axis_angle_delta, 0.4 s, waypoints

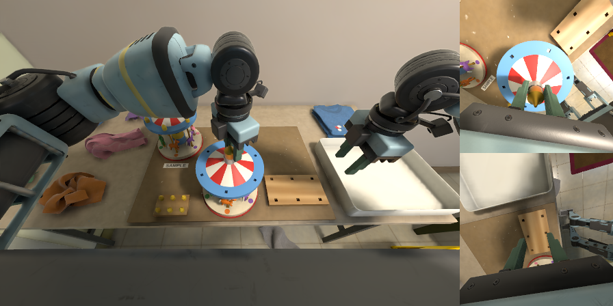R 403 -300 213, 0 0 -100, -100 -1 0, 43. L 425 -9 229, 0 -1 -100, -85 -52 1, 31. Base. Head 0 51. Camera 175 -1 535, 62 0 -78, 0 -100 0

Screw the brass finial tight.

right position: 0.1 0.1 0.0; rotation: -0.75 0.66 -0.04 0.1
left position: 0.2 0.4 -0.2; rotation: 0.01 0.71 -0.71 0.7; gripper: 4.2
